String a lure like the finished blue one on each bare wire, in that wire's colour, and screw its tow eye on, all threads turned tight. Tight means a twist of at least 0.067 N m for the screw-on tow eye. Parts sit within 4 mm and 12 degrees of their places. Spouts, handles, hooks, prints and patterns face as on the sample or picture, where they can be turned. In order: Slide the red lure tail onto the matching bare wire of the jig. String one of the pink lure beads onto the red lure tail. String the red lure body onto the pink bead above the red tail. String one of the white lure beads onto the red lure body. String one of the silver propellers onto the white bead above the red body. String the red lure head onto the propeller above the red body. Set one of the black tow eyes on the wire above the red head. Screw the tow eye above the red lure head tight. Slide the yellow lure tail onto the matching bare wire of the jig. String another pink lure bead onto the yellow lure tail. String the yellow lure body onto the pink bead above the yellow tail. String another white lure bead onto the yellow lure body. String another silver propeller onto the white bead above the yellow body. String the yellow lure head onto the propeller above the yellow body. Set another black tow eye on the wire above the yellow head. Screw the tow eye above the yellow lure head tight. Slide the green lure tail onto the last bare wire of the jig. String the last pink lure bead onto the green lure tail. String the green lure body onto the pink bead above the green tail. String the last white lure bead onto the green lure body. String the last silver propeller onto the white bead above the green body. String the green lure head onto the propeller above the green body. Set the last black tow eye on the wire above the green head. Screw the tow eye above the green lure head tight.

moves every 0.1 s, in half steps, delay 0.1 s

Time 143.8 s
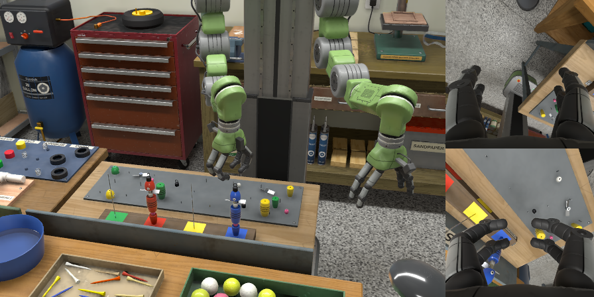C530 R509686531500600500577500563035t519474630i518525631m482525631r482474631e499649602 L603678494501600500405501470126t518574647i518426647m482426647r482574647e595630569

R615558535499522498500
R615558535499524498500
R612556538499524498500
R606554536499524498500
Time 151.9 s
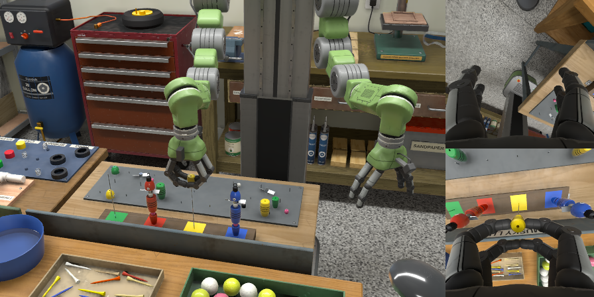C530 R479674501500600500595500469015t519482630i518514631m482506628r482494628e487632575 L603678494501600500405501470126t518574647i518426647m482426647r482574647e595630570

R500530504483500506500
R501530506473500509500t500506498i500489494
R500532507468500510500
R500536507466500509500
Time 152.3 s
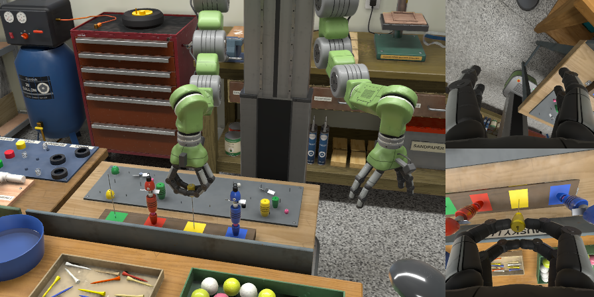C530 R479681501495599486595501469015t519482630i518513631m482506628r482494628e489640582 L603678494501600500405501470126t518574647i518426647m482426647r482574647e595630570

R500538507464500510500
R500538507465500512500
R500538507465500512500
R500538507465500512500
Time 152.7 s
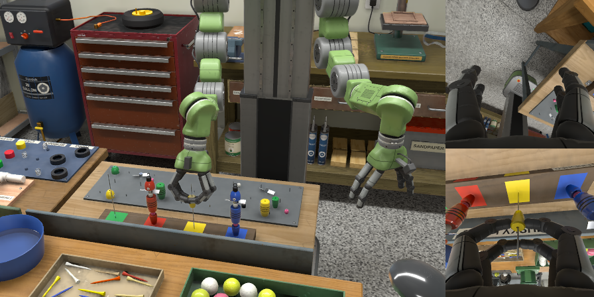C530 R479689500488592463595500469015t519482631i518513631m482506628r482494628e491652596 L603678494501600500405501470126t518574647i518426647m482426647r482574647e595630570

R501536509467500511500
R502530508470500509500t500505498i500490495m500498499r500502499
R500526504476500507500
R499534503484498505500
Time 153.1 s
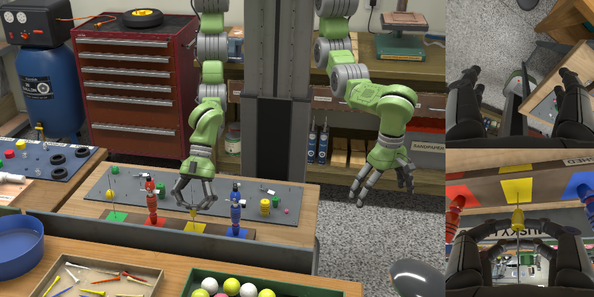C530 R479695501482581444595500469016t519482631i518513630m482506628r482494628e493659610 L603678494501600500405501470126t518574647i518426647m482426647r482574647e595630570

R499542503m500499499r500501499
R499542503496500500500
R498532504
R498518504
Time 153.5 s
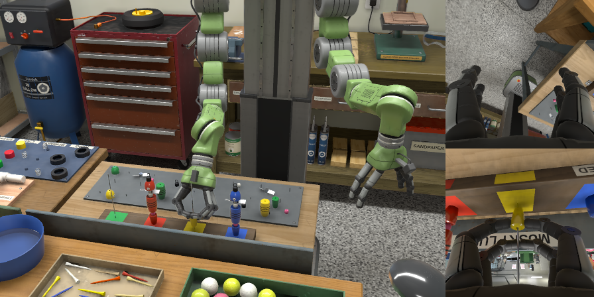C530 R479703501481578440595500469016t519482631i518513630m482507628r482493628e494661615 L603678494501600500405501470126t518574647i518426647m482426647r482574647e595630569

hold
R499500503
Rt500506497m500498499r500502499
Rt500505497i500493496
Rt500502499i500497499m500499500r500501500
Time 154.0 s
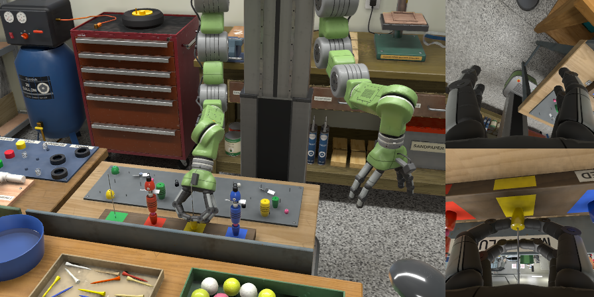C530 R479705501481578440595500469016t519482631i518513630m482507628r482493628e494661616 L603678494501600500405501470126t518574647i518426647m482426647r482574647e595630570

R499500503t500499500i500501500m500501500r500499500
R499502503t500498500i500501500m500502500r500498500
R499502503t500498500i500502500m500502500r500498500
R499502503t500498500i500502500m500503500r500497500
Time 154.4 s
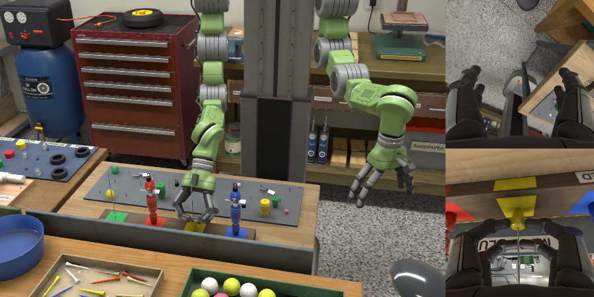C530 R479705501481578440595500469019t519480631i518515631m482508628r482492628e494661616 L603678494501600500405501470126t518574647i518426647m482426647r482574647e595630569

R499500503t500495500i500505500m500508501r500492501
R504488514i500507500m500512502r500488502
R507476526502498499500t500499499m500511502r500489502
R510474532508492498500
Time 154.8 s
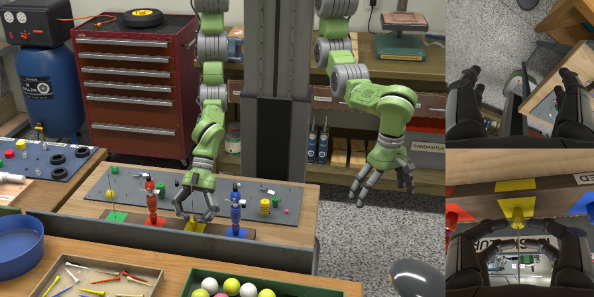C530 R479704502481578440595500470029t519475631i518520631m482517629r482483629e494662617 L603678494501600500405501470126t518574647i518426647m482426647r482574647e595630569

R512478535517484497500m500504501r500496501
R517480543527474495500
R527482552536464494500
R547486551542454496500
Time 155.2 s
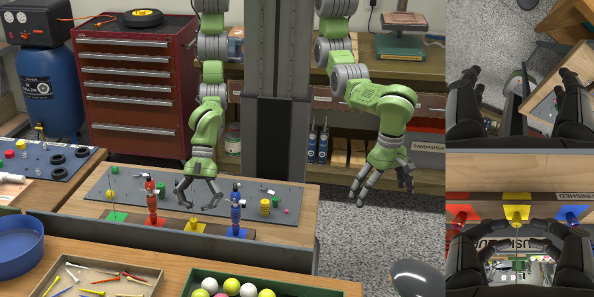C530 R483700511491586449599501483030t519477630i518523631m482522630r482478630e494662619 L603678494501600500405501470126t518574647i518426647m482426647r482574647e595630569

R572490545543448497500
R593496535543442502500
R609502525539438507500
R617506516534436510500
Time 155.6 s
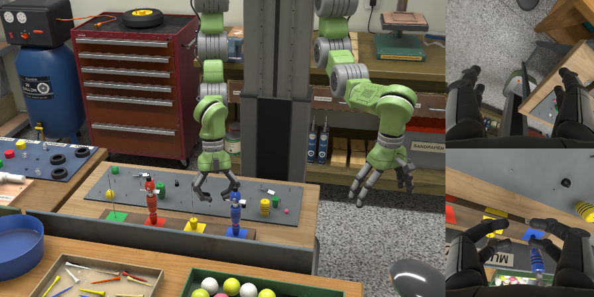C530 R499699520504597476598501521030t519477630i518523631m482522630r482478630e494659611 L603678494501600500405501470126t518574647i518426647m482426647r482574647e595630569

R622508512528434511500
R623510510522430510500
R623510510515430510500
R618510510509432506500
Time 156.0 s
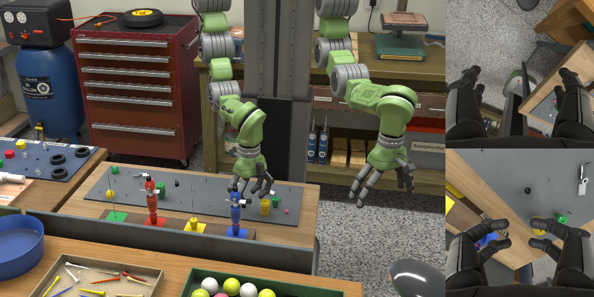C530 R524701522502600496576500564030t519477630i518523631m482522630r482478630e503653600 L603678494501600500405501470126t518574647i518426647m482426647r482574647e595630569

R609512514505438504500
R590516513503448501500
R570518511500458500500
R549530512499474498500
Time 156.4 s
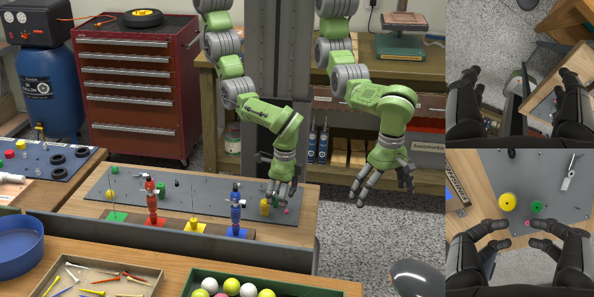C530 R545705525499600501544500590030t519477630i518523631m482522630r482478630e514648595 L603678494501600500405501470126t518574647i518426647m482426647r482574647e595630570

R532538511499486498500
R515542510
R508534505
R502526503
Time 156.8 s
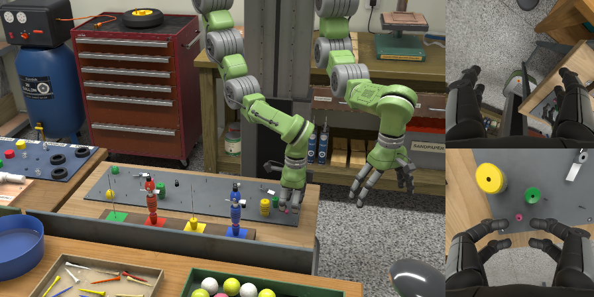C530 R552713526499600501535500594030t519477630i518523631m482522630r482478630e517648595 L603678494501600500405501470126t518574647i518426647m482426647r482574647e595630570

R499514503
hold
hold
hold
hold
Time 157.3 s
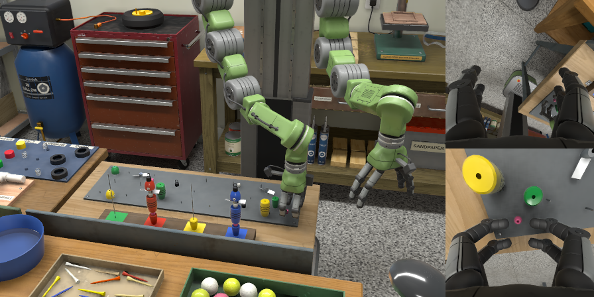C530 R552715526500600500535500594030t519477630i518523631m482522630r482478630e517648595 L603678494501600500405501470126t518574647i518426647m482426647r482574647e595630570

hold
hold
hold
R498500501
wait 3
R499508503t499505500i500494499m500495500r500505500
R501518502
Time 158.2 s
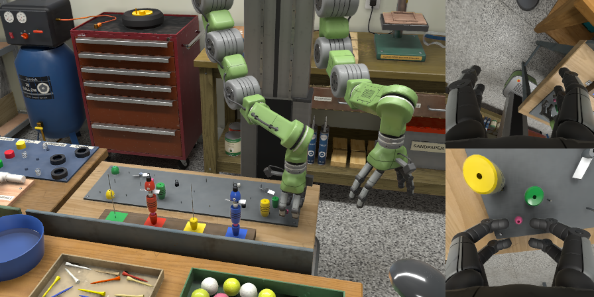C530 R552716526500600500535500594030t519477630i518523631m482522630r482478630e517648595 L603678494501600500405501470126t518574647i518426647m482426647r482574647e595630570

R501518502
R499510503t500503500i500495500m500495500r500505500
Ri500495500m500495500r500505500
R498500504t500503500
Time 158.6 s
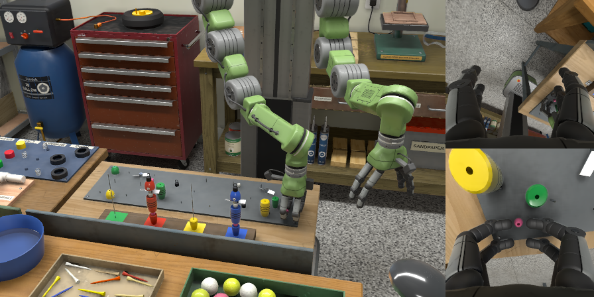C530 R552719526500600500535500594019t518482630i518517630m482517630r482483630e518648595 L603678494501600500405501470126t518574647i518426647m482426647r482574647e595630570

Rt500503500i500495500m500495500r500505500
Rt500504500i500495500m500495500r500505500
Rt500504500i500495500
Rt500499500i500501500m500495500r500505500
